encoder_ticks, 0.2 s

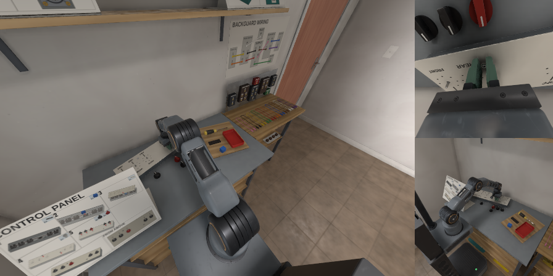R joints 0 59 65 0 56 166, 647 1 72, 1 0 -100, -24 97 0, 12. Torso joints 580. Base. Camera 8 122 750, 59 -39 -71, -54 -84 0
2048,2714,2788,2049,2685,3936,12,580,0,0,2048

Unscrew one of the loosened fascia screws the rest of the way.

2047,2714,2789,2050,2683,3949,0,580,0,0,2048
